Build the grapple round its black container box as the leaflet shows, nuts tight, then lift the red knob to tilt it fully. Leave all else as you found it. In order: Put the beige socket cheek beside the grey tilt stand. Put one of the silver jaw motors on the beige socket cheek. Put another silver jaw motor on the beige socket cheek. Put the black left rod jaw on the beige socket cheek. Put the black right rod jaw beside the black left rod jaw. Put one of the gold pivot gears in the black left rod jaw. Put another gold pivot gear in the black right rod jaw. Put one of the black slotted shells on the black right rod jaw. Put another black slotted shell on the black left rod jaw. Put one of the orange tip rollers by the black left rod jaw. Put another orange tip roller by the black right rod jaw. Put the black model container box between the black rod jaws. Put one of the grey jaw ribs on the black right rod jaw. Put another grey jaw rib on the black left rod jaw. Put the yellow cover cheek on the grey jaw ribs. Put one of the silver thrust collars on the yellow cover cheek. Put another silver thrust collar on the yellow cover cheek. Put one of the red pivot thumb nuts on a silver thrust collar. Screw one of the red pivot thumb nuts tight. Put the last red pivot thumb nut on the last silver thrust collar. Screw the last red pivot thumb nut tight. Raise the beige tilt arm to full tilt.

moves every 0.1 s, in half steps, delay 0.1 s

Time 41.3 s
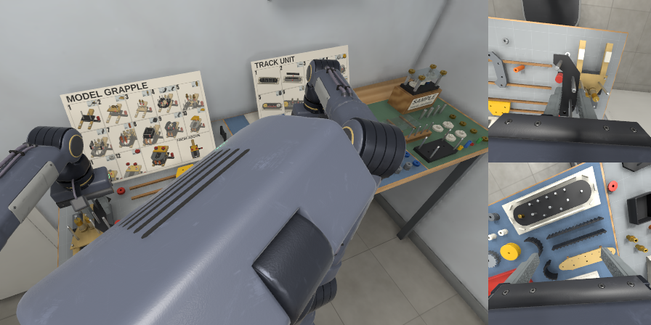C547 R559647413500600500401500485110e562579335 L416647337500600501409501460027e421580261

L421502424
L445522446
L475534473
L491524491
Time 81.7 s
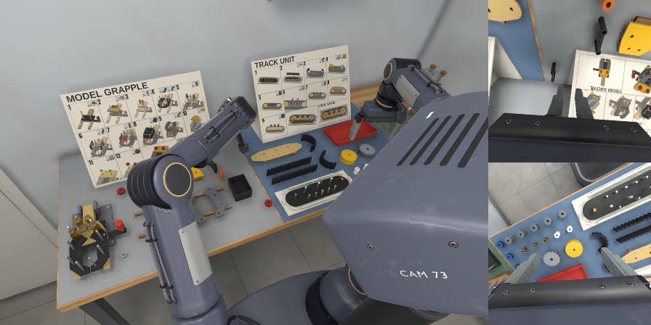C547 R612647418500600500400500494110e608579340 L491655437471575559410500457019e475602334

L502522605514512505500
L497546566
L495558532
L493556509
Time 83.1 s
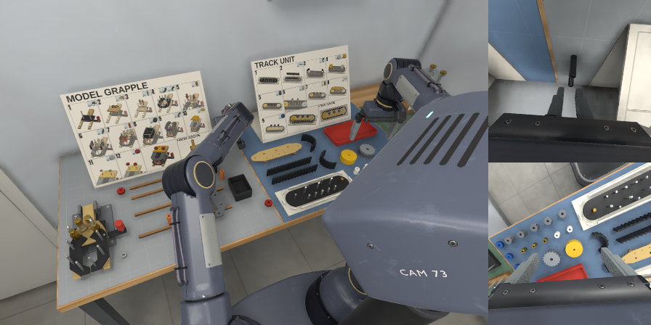C547 R612647418500600500400500494110e608579340 L491670458473570566407500463019e480616345

hold
L496512496
L494526495
L494530497
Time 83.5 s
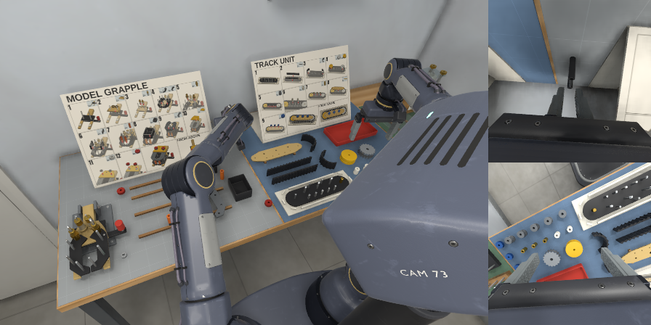C547 R612647418500600500400500494110e608579340 L490673457473570566407500463019e480617346

L498522498502500500481
L500512496
hold
L500498498
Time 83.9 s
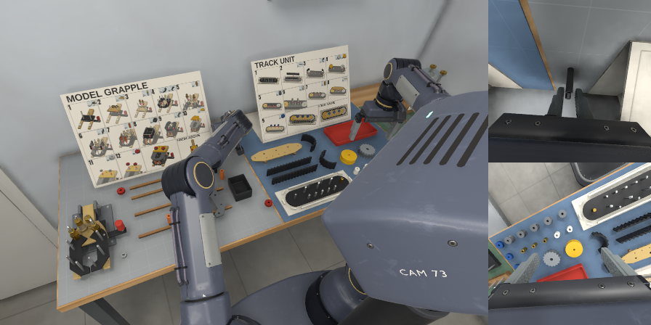C547 R612647418500600500400500494110e608579340 L490676457473569567407500463015e480617346

hold
hold
L498494498
L498472498
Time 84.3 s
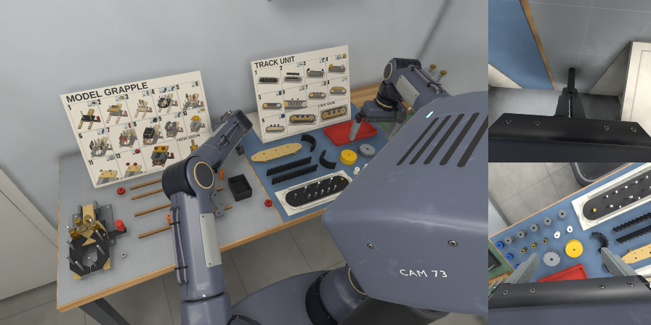C547 R612647418500600500400500494110e608579340 L490676457473569567407500463003e480618346

L499448494
L501434472
L499430448e478446460
L500450416e466434442
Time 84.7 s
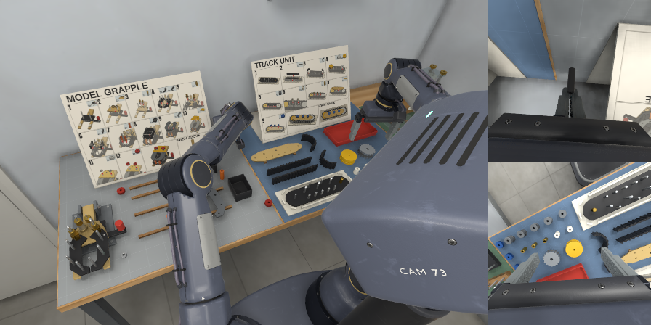C547 R612647418500600500400500494110e608579340 L491662449473569567407500463003e478609340

L499474391e465426426
L500484379e470428419
L498486375498498500500e474434415
L492486379e479442413
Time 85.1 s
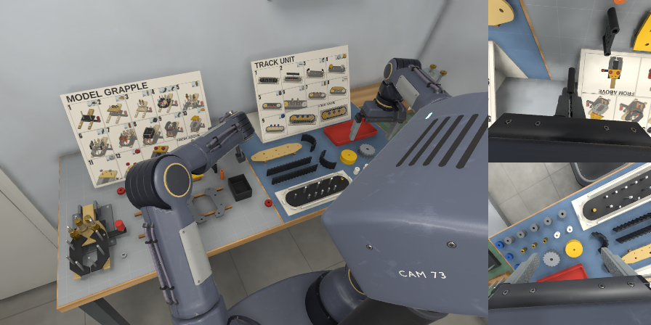C547 R612647418500600500400500494110e608579340 L491658424473569567407500462003e471593322

L484486378e479448407
L474486381e478456403
L466486382
L461486384
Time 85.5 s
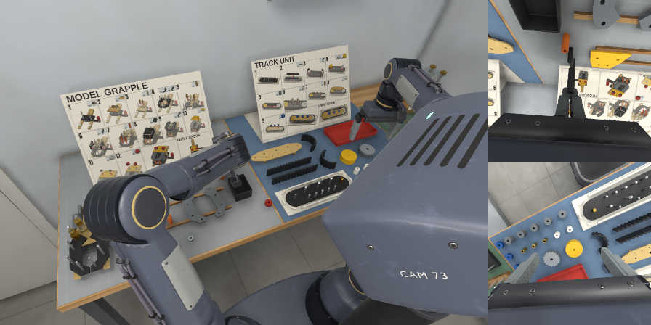C547 R612647418500600500400500494110e608579341 L485655398473569567407500462003e466582299

L457484385498498500500
L447484388
L438484393
L430486401
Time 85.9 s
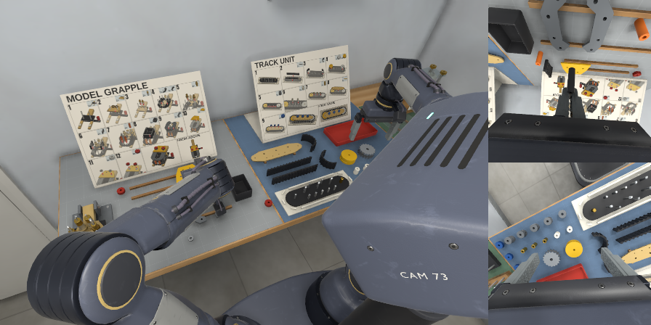C547 R612647418500600500400500494110e608579341 L473651374472569567408500462003e467577271

L423484406
L421484410
L418484413500498500500
L408484418
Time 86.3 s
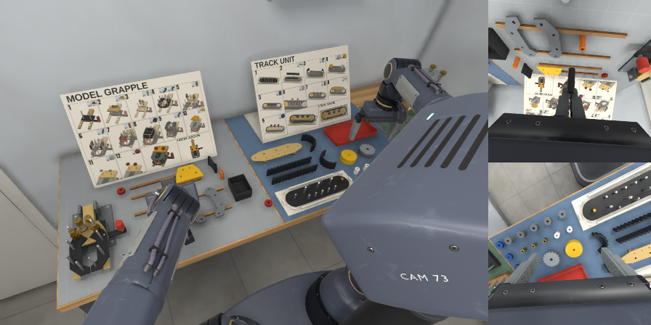C547 R612647418500600500400500494110e608579341 L457648357472569566408501461003e478579245

L405484428
L400484436
L396484437e490526457
L396486437e483524464
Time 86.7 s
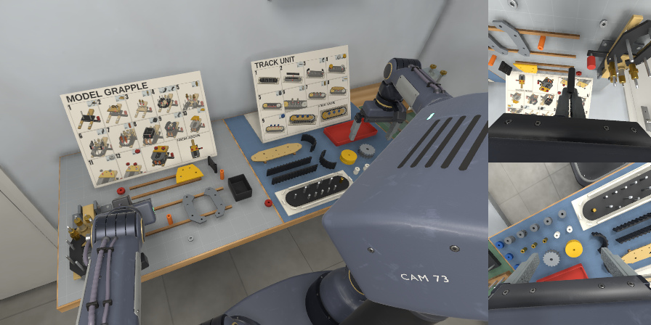C547 R612647418500600500400500494110e608579341 L433645341473569567408501461003e480584233

L405494442e482520474
L436514459e487510491
L466532479500498502500e490502501
L487522493
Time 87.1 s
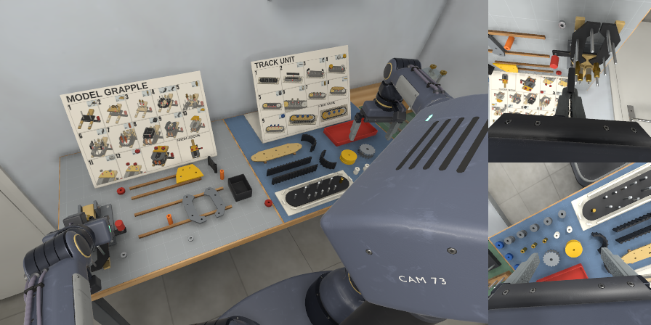C547 R612647418500600500400500494110e608579341 L421648334472569566408500460003e476587230

hold
hold
L502500498
hold
L502502498
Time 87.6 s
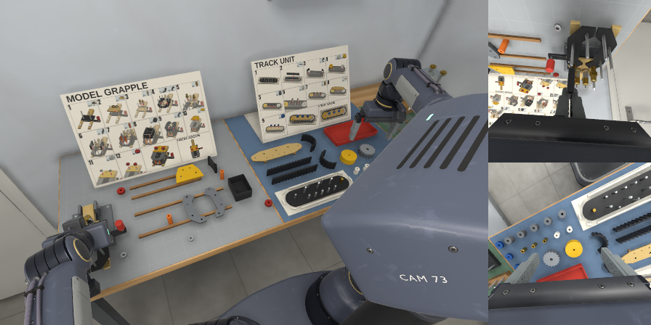C547 R612647418500600500400500494110e608579341 L420649334471569566408500460003e476587230

L500506498500502500500
L500510498
L500512498
L502508498
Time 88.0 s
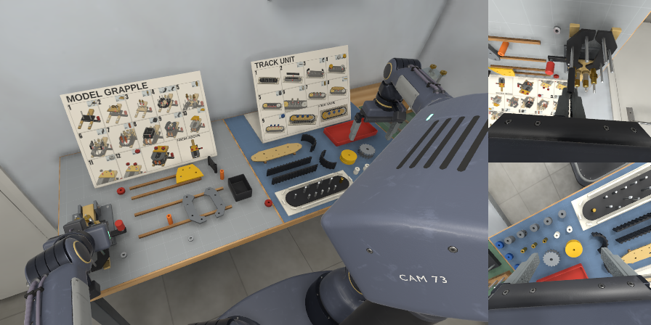C547 R612647418500600500400500494110e608579341 L420650334472569567408500461003e475587230

hold
hold
L500506498
L498502498
L500502496
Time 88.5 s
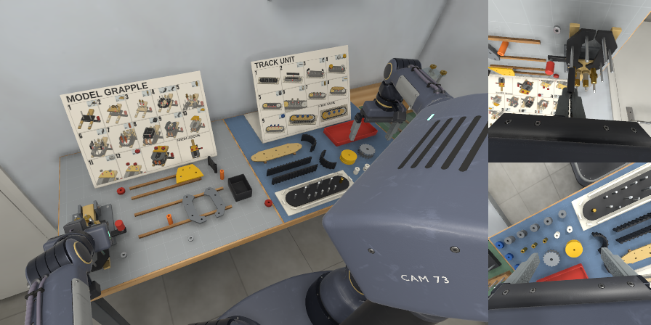C547 R612647418500600500400500494110e608579341 L420650333472569567408500461003e475587230

hold
L502502496
L504502498
L504502500
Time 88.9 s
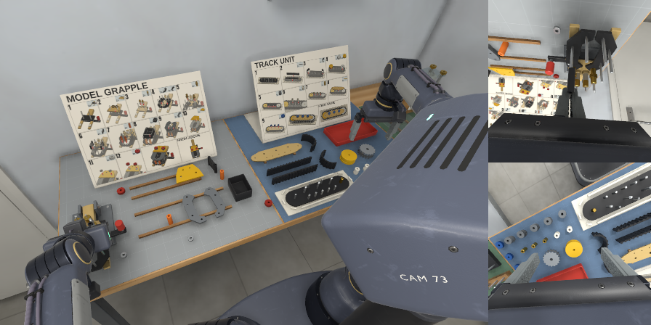C547 R612647418500600500400500494110e608579341 L421650333472569567408500461003e476587230

hold
L500502502
hold
L498502500
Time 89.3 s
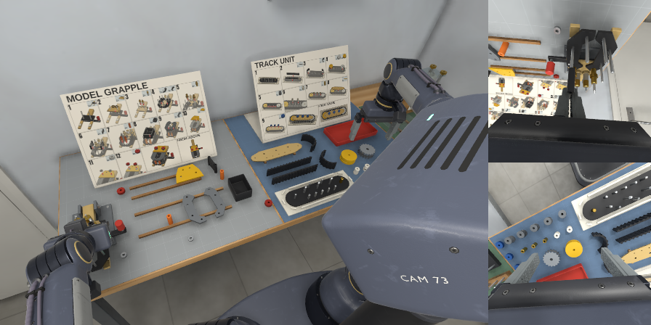C547 R612647418500600500400500494110e608579341 L421650334472569566408500461003e475586230

hold
L498502498
L498502496
L500504496
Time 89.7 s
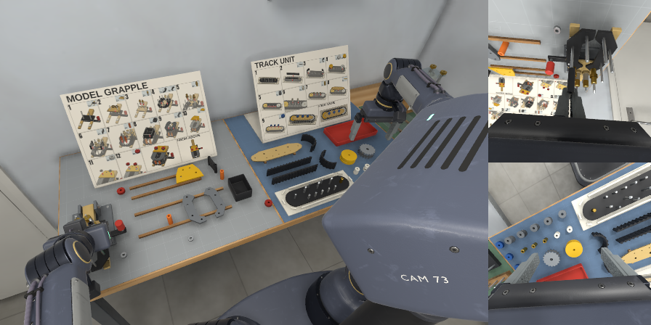C547 R612647418500600500400500494110e608579341 L420650333472569567408500461003e475587230

L502504498
L502506498
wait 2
L500500498
L502492498
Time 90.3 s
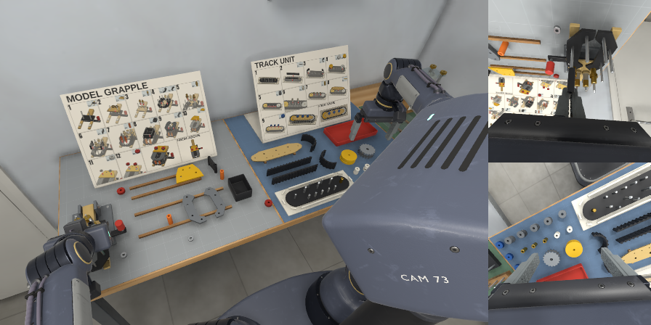C547 R612647418500600500400500494110e608579341 L420650333472569567408500461003e475587230

hold
L500494498
hold
hold
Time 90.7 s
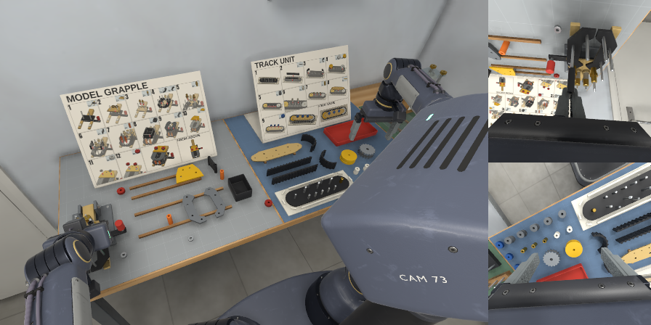C547 R612647418500600500400500494110e608579341 L421649333472569566408500461003e476587230

hold
hold
L502500500
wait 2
L502500498
hold
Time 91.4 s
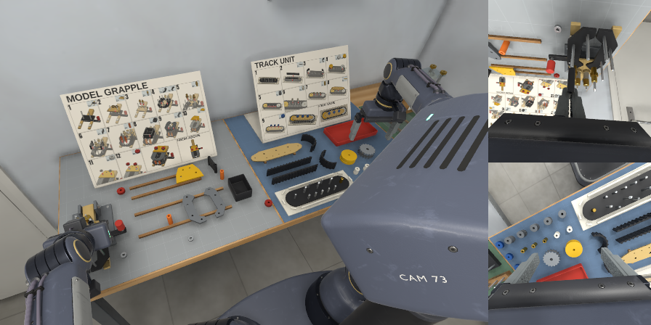C547 R612647418500600500400500494110e608579341 L421649334472569566408500461003e476587230

hold
L500502498
L500506498
L500506498
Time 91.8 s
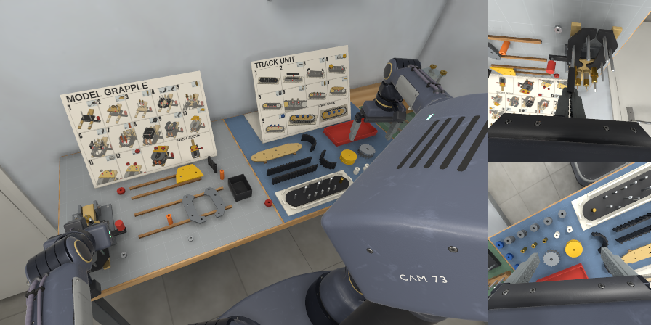C547 R612647418500600500400500494110e608579341 L421650334472569566408500461003e476587230

L500506496
hold
hold
L500504496
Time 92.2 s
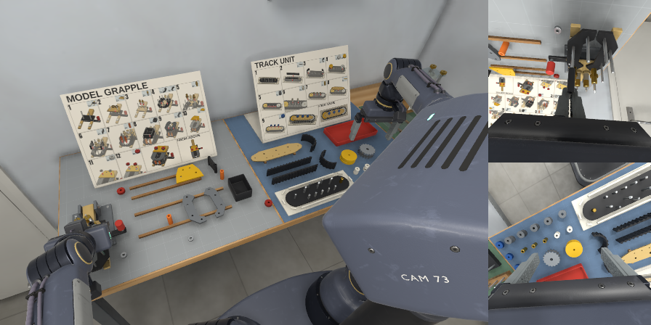C547 R612647418500600500400500494110e608579341 L421650333472569567408500461003e476587230

L498504496
L498502496
L503502494
L504502496
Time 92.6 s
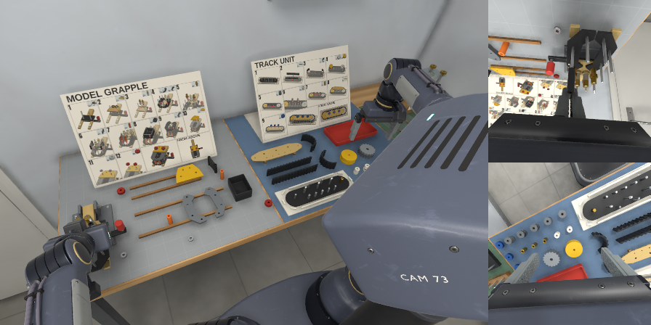C547 R612647418500600500400500494110e608579341 L421650333472569567408500461003e476587230

L506502499
L504502500
L504502502
L500502504
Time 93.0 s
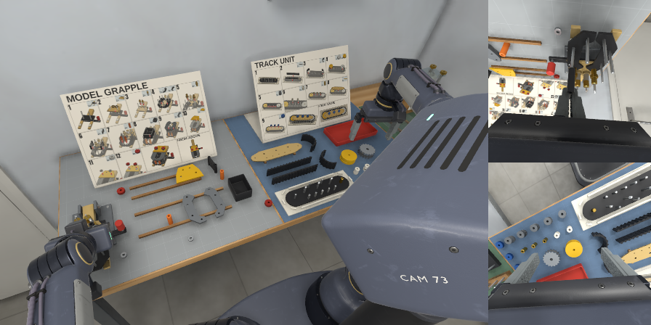C547 R612647418500600500400500494110e608579341 L421650333472569566408500461003e476587230

L498502504
L496502500
L496502498
L496502496
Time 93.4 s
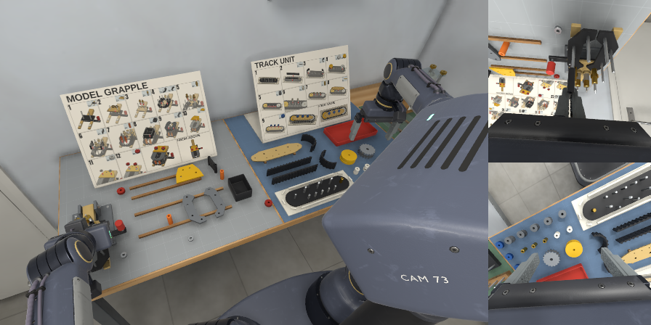C547 R612647418500600500400500494110e608579341 L421650334472569567408500461003e475586230

L499502494
L503502494
L504504496
hold
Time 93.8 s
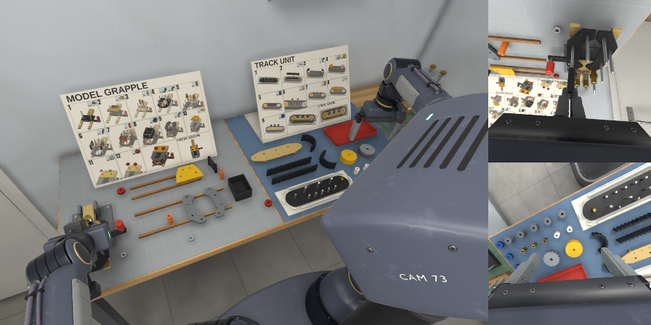C547 R612647418500600500400500494110e608579341 L421650334472569567408500461003e476587230

L502506496
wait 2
L502498496
L502494496
L502492496
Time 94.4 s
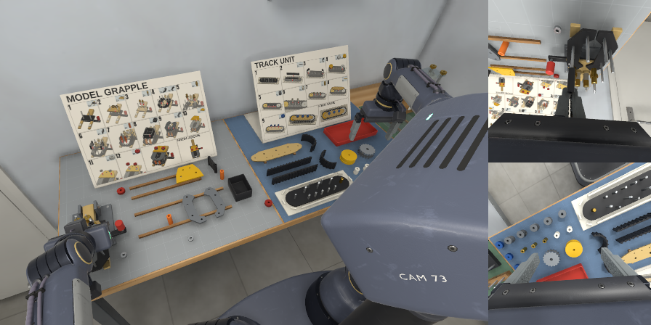C547 R612647418500600500400500494110e608579341 L421650333472569566408500461003e476587230

hold
hold
hold
L500498502502500502500
L498500502504500502500
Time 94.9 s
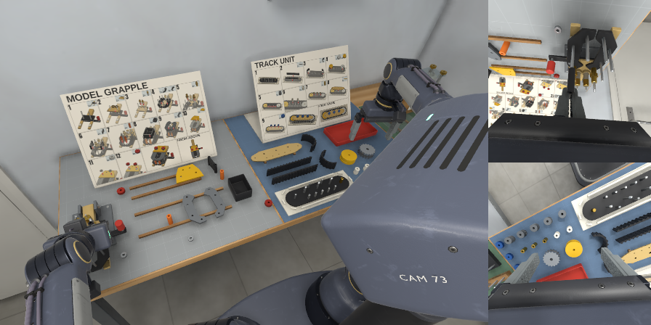C547 R612647418500600500400500494110e608579341 L421649334472569567408500461003e476587230

L498506502
L500510500
L502508498
hold
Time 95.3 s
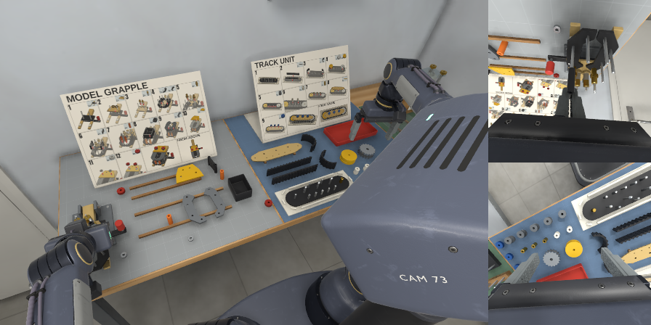C547 R612647418500600500400500494110e608579341 L421651334471568568408500461003e475587230

hold
hold
L500514498
L502532498
L502540500
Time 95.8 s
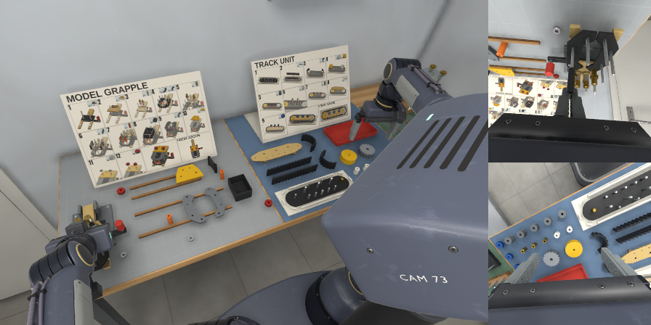C547 R612647418500600500400500494110e608579341 L421654334471568568408500461003e475586231

L502540498
L502532498
L500522498
L500510498
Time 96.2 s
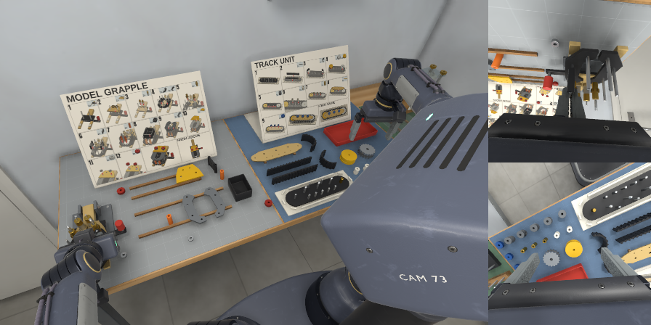C547 R612647418500600500400500494110e608579341 L421662334471568568408500461003e472585234

hold
hold
L502502496
L502500498500500500510
